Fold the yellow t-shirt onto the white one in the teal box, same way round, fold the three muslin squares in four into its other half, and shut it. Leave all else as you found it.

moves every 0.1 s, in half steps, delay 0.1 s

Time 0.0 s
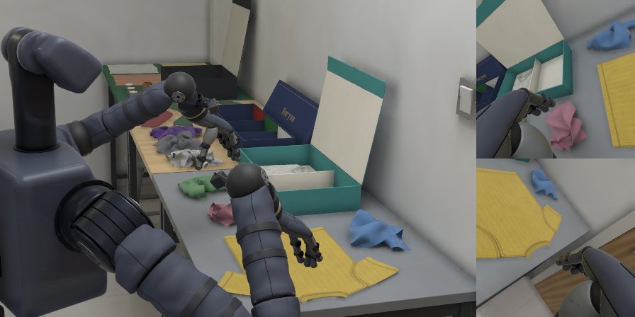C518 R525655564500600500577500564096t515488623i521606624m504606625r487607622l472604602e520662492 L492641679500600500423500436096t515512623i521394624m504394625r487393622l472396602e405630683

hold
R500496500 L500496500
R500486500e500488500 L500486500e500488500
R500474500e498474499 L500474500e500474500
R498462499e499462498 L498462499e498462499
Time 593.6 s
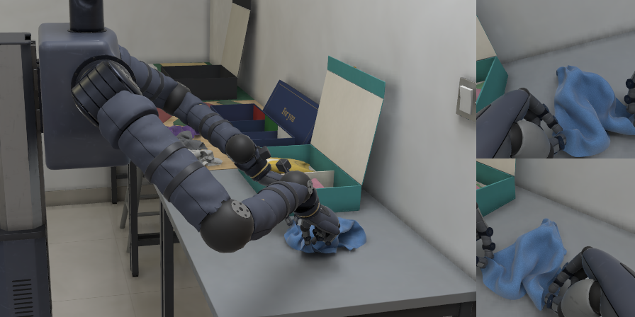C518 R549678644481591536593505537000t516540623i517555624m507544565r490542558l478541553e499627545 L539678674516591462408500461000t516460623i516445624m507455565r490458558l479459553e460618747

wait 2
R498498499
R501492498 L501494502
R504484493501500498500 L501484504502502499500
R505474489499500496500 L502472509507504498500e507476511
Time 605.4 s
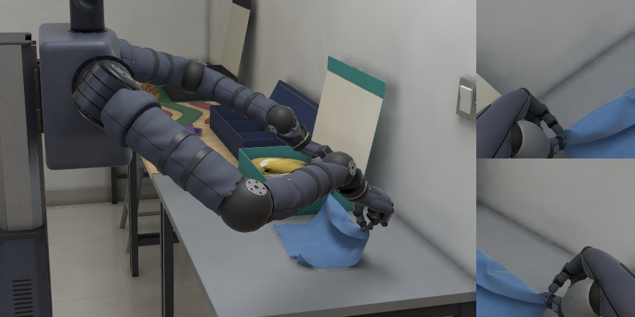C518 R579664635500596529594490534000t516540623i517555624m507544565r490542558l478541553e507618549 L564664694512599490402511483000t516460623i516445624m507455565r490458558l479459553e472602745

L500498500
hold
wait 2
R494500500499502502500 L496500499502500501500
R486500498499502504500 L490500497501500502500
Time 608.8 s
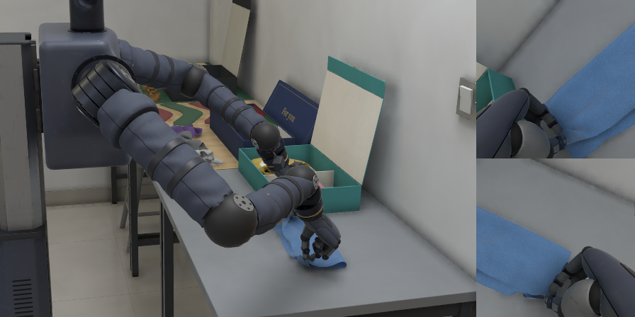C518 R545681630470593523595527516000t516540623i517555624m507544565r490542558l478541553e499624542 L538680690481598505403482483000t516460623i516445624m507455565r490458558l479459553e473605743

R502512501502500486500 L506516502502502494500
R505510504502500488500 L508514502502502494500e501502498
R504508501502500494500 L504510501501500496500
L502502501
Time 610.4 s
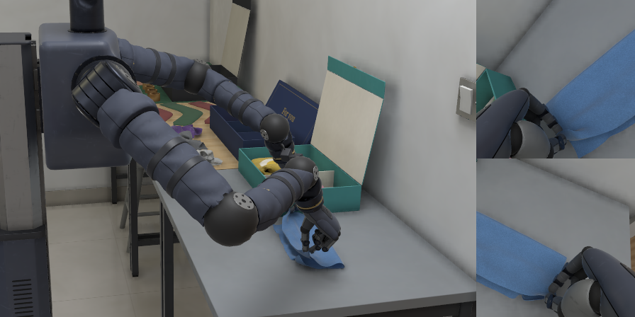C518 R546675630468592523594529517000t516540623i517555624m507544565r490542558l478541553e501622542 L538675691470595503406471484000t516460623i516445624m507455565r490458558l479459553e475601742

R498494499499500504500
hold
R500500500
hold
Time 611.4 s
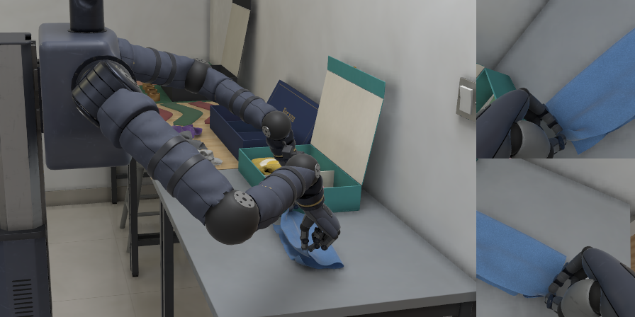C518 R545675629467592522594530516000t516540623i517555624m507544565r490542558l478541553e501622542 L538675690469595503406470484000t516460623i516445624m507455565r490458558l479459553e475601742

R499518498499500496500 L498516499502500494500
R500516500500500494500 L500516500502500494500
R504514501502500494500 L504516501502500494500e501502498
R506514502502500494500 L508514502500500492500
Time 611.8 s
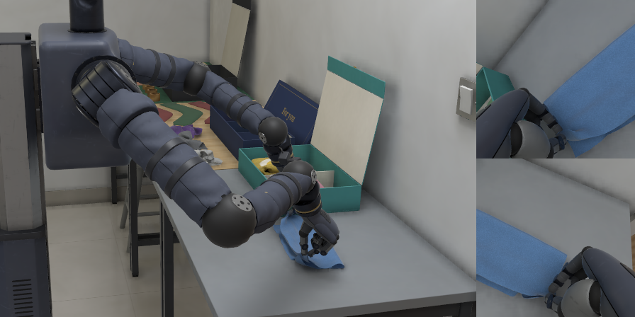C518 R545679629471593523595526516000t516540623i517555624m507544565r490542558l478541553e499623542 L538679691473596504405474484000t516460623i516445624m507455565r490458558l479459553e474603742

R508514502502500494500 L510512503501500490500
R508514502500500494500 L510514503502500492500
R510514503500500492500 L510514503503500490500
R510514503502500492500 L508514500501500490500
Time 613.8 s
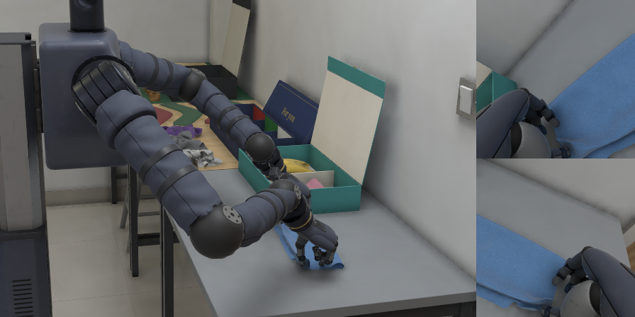C518 R548684630492596526598504517017t515524624i515569625m507544574r490540566l478540558e494628539 L541684691495600508402496482017t515476624i515431625m507457573r490459564l478460558e471608743

R490500497503500490500 L490500497503500490500r500501501l501500501
R494500498 Lr500501501
Rl500499501 L498500501t500502500
hold
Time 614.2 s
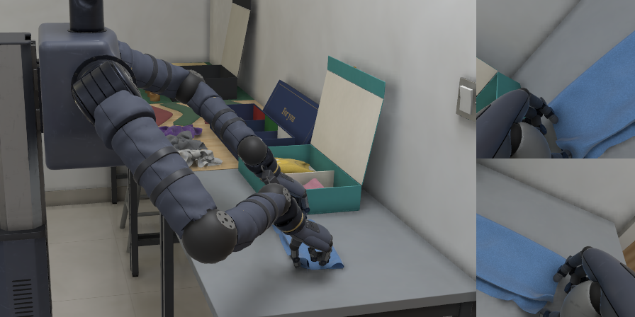C518 R547684630497596528599498517027t515518624i515576625m507544574r490540566l478540558e492628538 L539684691500600509402502482027t515482624i515424625m506456574r490459565l479460559e470609744

hold
R501484498499498502500l501500501 L501484498500502500500
R501468496498496506500 L499466496498504499500t500504500i500496500e503476509
R502456492498494506500 L502456492498510499500t500506500i500494500
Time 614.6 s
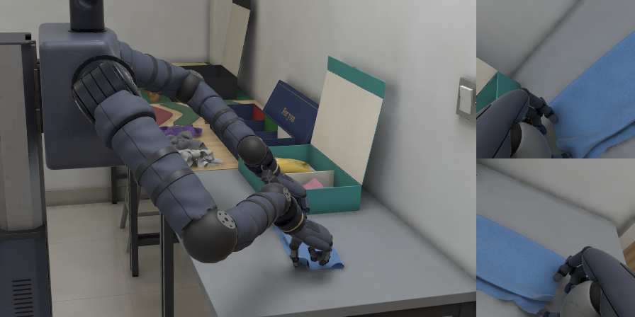C518 R547682630496596527598499518027t515518624i515576625m507544574r490540566l479539560e493627537 L539682691500600509401501483027t515483624i515424625m506456574r490460566l479460559e470607745

R505452489500492506500 L503458489498518499500
R507454483501492504500 L504462487498526501500
R507460477502492501500 L505468485498530501500
R506464473502492499500 L505474483498532501500
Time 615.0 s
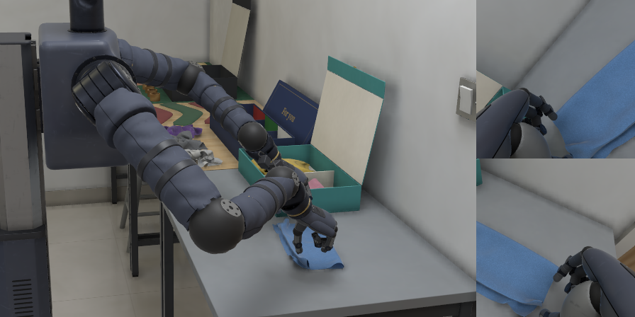C518 R548673627491596527597503523027t515518624i515576625m507544574r490540566l479539560e495620533 L540674688501600507400501498036t515488624i515418625m506456574r490460566l479460559e470601748

R509468469502492499500 L506476479498532501500
R510470467502492499500 L506478479498532501500
R510472467502492499500 L507482477496532501500
R508474467502492499500 L506488479496532501500e509476498
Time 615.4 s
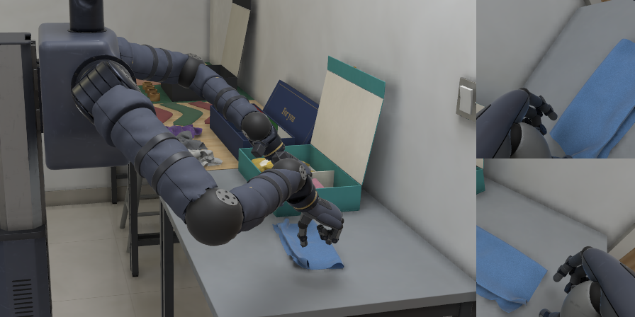C518 R549666620491596528596501529027t515518624i515576625m507544574r490540566l479539560e493613527 L542669684502600506402500522036t515488624i515418625m506456574r490460566l479460559e470597749

R507476469502492499500 L506490479498532501500t500503500i500496500
R509478471502494499500 L506494479497532503500t500507500i500493500
R508480475502494499500 L506500481499532504500t500506500
R505480476 L508500481499532502500
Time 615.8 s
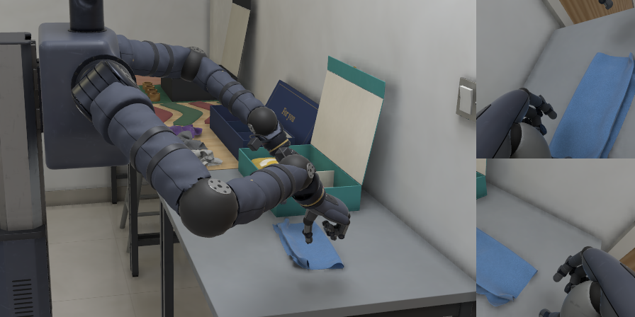C518 R551661614491595529594499534027t515518624i515576625m507544574r490540566l479539560e491608522 L543667679501600503410499544043t515493624i515413625m506456574r490460566l479460559e473593747

R505478476501496498500 L506500481499532502500
R505478476501496498500 L506498481499530502500
R503480478501496498500 L508500481499532502500
R502480480501496498500 L508502481499532502500
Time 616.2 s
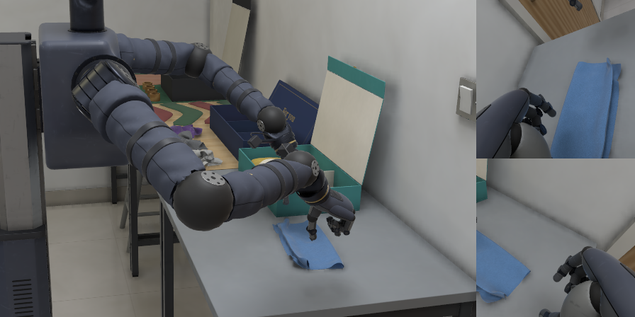C518 R552656609491595529593498536027t515518624i515576625m507544574r490540566l479539560e489604518 L544667675500600503423498564046t515495624i515412625m506456574r490460566l479460559e476590744

R502482480501496496500 L508500481499532502500
R502482480503496497500 L508502481499532502500e514504481
R500484479502496499500 L507504483500532500500
R499484481501496498500 L508504481500532500500
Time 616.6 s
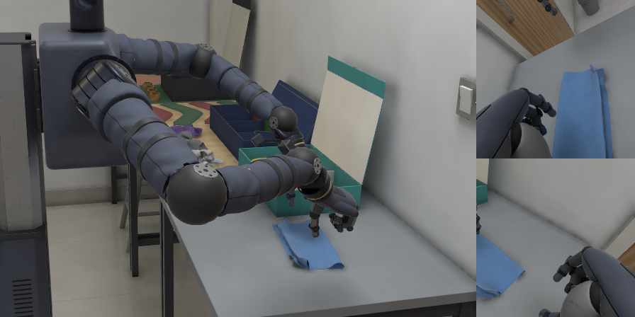C518 R553652605492595530592495539027t515518624i515576625m507544574r490540566l479539560e486600515 L546668671500600503440497580046t515495624i515412625m506456574r490460566l479460559e479591740

R499486481501496498500 L508504481499532502500
R499486483501496498500 L508506481501532502500
R499488483501496498500 L507508483501532502500
R500492487501496498500 L505506485499526502500
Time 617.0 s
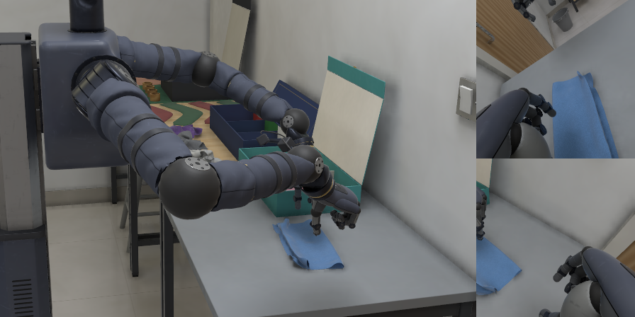C518 R553649601493595530591494542027t515518624i515576625m507544574r490540566l479539560e484597513 L548669667499600503460496592046t515495624i515412625m506456574r490460566l479460559e482597734

R499494489 L503504489500518500500
L502502494500510500500
hold
L499500502
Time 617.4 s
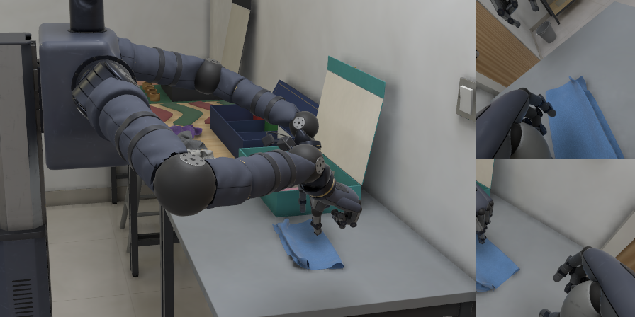C518 R552648599493595530590493543027t515518624i515576625m507544574r490540566l479539560e483596512 L548670665499600503472496596046t515495624i515412625m506456574r490460566l479460559e483599731

hold
hold
L501506498500502500500
L501514496498506499500
L500524492498510499500
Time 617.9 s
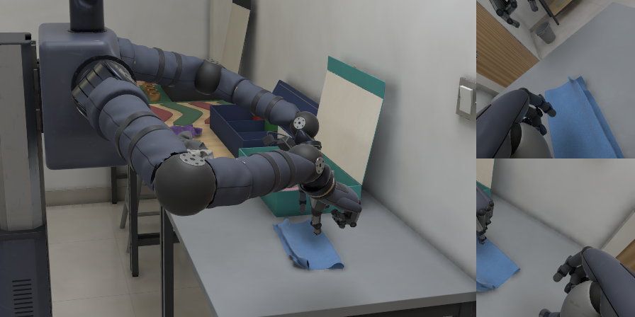C518 R552648599493595530590493543027t515518624i515576625m507544574r490540566l479539560e483596512 L548671665499600503473497596046t515495624i515412625m506456574r490460566l479460559e483600731

L502532492499512498500
L500536492499512498500
L502534494498512499500
L501534496e504516478
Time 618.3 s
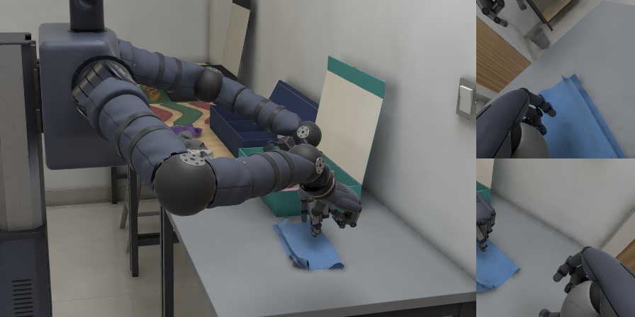C518 R552649599493595530590493543027t515518624i515576625m507544574r490540566l479539560e483596512 L549677663500600502481498598046t515495624i515412625m506456574r490460566l479460559e484606726

L501534498500504500500
L499528498
L499520498
hold
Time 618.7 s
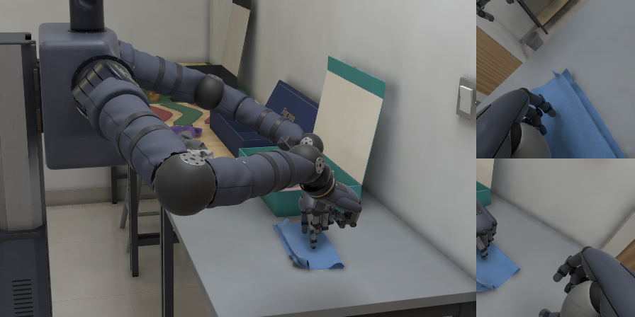C518 R552649599493595530590493543027t515518624i515576625m507544574r490540566l479539560e483596512 L549684662500600501484498599046t515495624i515412625m506456574r490460566l479460559e484609723

L500502500
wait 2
L500502500
L500504500
L500506500
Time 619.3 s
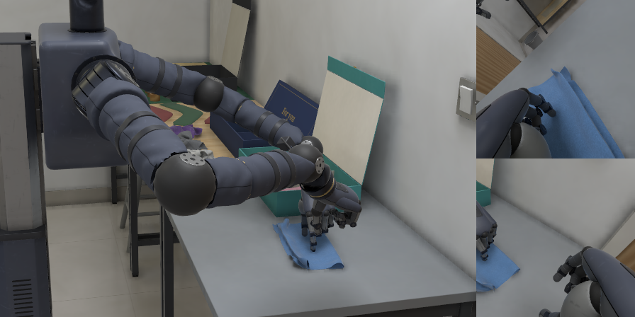C518 R552649599493595531590493543027t515518624i515576625m507544574r490540566l479539560e483596512 L549685663500600502484498599046t515495624i515412625m506456574r490460566l479460559e484609722

L500506500
L500506500
L500508500
hold
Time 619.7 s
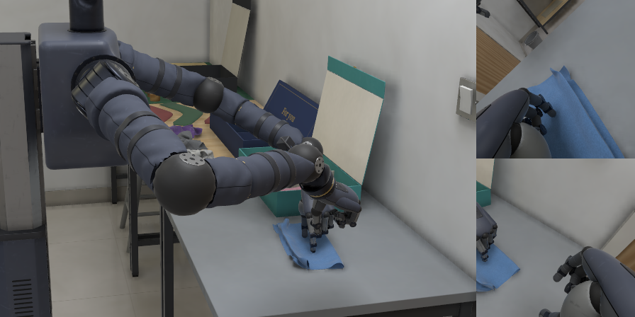C518 R552648599493595530590493543027t515518624i515576625m507544574r490540566l479539560e483596512 L549685662500600501484499599045t515495624i515412625m506456574r490460566l479460559e484610722

L499508502i499499500
Lt501495500i500504500
L499510502t500490500i500510500m500500498r500500499l500500499
Lt501485500i501515500m501500497r500500497l500500497
Lt501485499i501517499m501500497
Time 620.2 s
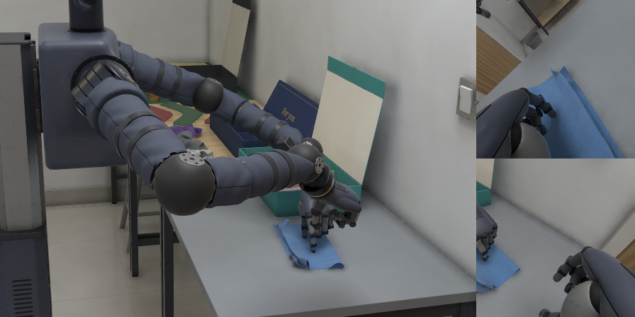C518 R552648599493595531590493543027t515518624i515576625m507544574r490540566l479539560e483596512 L549685662500600500484500599038t515489624i515416625m506456573r490460565l479460559e484610722

L498510506504500501500t501486498i501515498m500500497r500500497l501500498
Lt500489498i501512498m500500497r500500497l501499498
L499510504m500500497l501499498
Lt500498501i500503501m500500497r500500497l500500498
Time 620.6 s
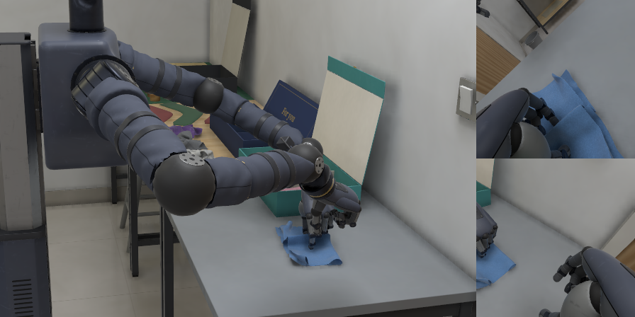C518 R552648599493595531590493543027t515518624i515576625m507544574r490540566l479539560e483596512 L549686662500600501484499599013t516473622i516433623m506456569r490460561l479460555e484610722

L499508504504500501500m500500497l500500498
Li500499501m500500497r500499498l500500498
L499512504t500499500i500501500m500499499l500499499
Li500500501m500500501r500499500
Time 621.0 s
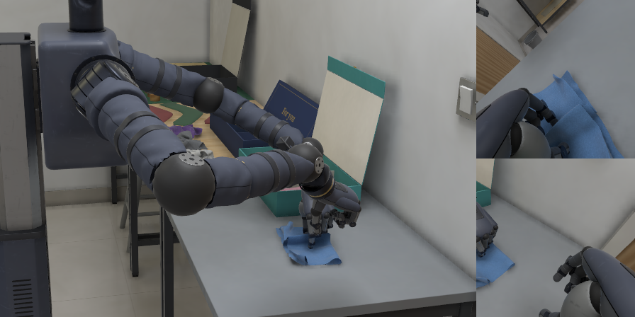C518 R552648599493595531590493543027t515518624i515576625m507544574r490540566l479539560e483596512 L549686662500600502484498599011t516471624i516435624m506456565r490459558l479459553e484610721

Lt500496499i500504500m500500502r500499501l500500501
L498510506504500501500t500491498i500508498m500500501
L498512506t500490497i501510497m500499498r499499499l500500499
L498510506504500501500t500492498i501508498r499499498
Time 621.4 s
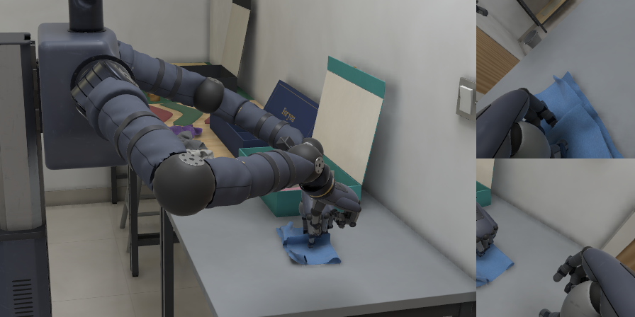C518 R552648599493595531590493543027t515518624i515576625m507544574r490540566l479539560e483596512 L549686662500600503484497599001t516464622i516442622m507456566r490458559l478459553e485610721

L499508504m500499498r500499498l500499498
L499510504t501496500i501504500r500499498
Lt501495499i501505499m500500499
L499510504504500501500
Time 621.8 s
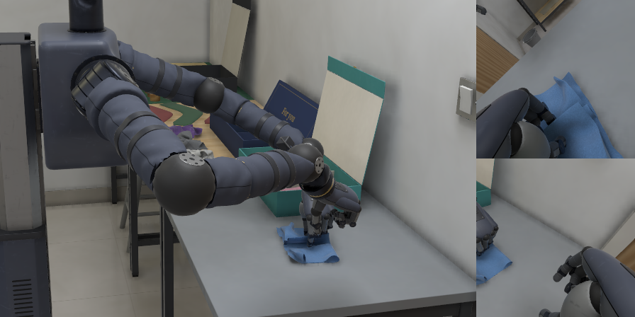C518 R552648599493595531590493543027t515518624i515576625m507544574r490540566l479539560e483596512 L549686662500600503484497599000t516462622i517444623m507455563r490457556l478458551e485609721

Lt500494499i500506499
hold
Lt501493498
L498512506t501492498i501507498
Li501508498
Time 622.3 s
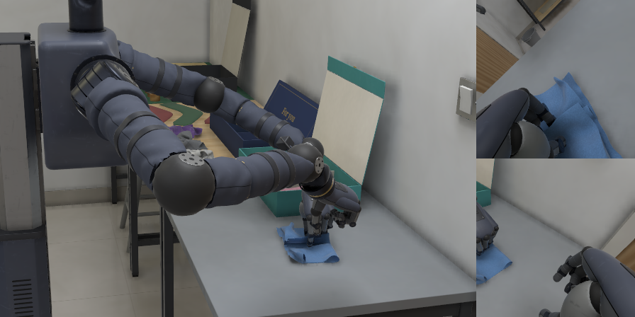C518 R552648599493595531590493543027t515518624i515576625m507544574r490540566l479539560e483596512 L549686662500600504484496599000t515462623i516445624m507455563r490457556l478458551e485609721

hold
Lt501491497
Lt502490497i502508497
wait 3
L496510505
L496508505
L499506504
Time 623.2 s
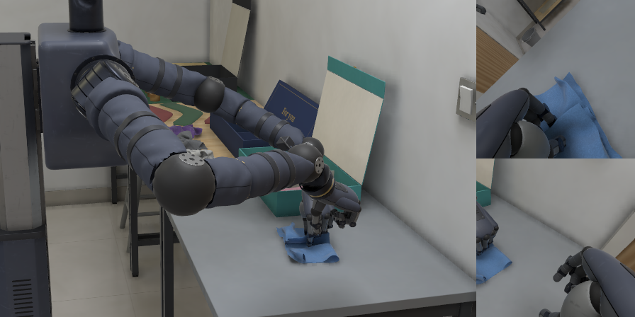C518 R552648599493595531590493543027t515518624i515576625m507544574r490540566l479539560e483596512 L549686662500600505484495599000t515461623i517445624m507455563r490457556l478458551e485609721

L499502504
L497498503
L497494503i500509497
L499488502
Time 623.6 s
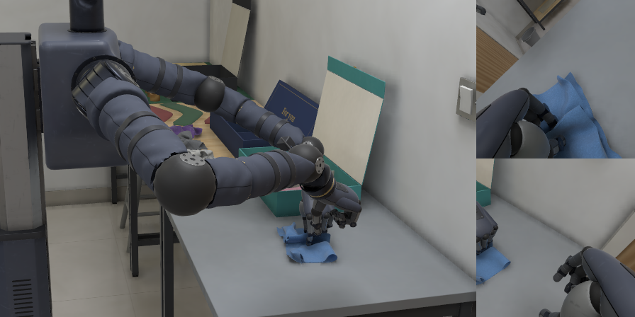C518 R552649599493595531590493543027t515518624i515576625m507544574r490540566l479539560e483596512 L549685662499600505484495599000t515461623i517445624m507455563r490457556l478458551e485608722

L500482500i501509497
R500500500 L500476500t502490497
L500472500
L500468500
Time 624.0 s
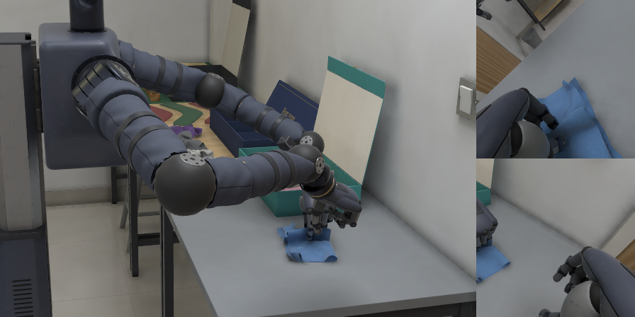C518 R552648599493595530590493543027t515518624i515576625m507544574r490540566l479539560e483596512 L549680662499600505484495599000t514461623i517446624m507455563r490457556l478458551e485606723

L500470500i501510497
L500480500
Lt502489496
Li502510496
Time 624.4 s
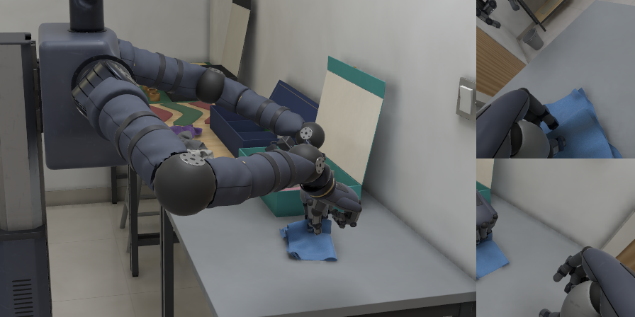C518 R552648599493595531590493543027t515518624i515576625m507544574r490540566l479539560e483596512 L549676662499600505484495599000t514461623i516446624m507455563r490457556l478458551e485604725

L500500500t502488496
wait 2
L500486500
L499470502500498500500
L499452502500496500500e501466519
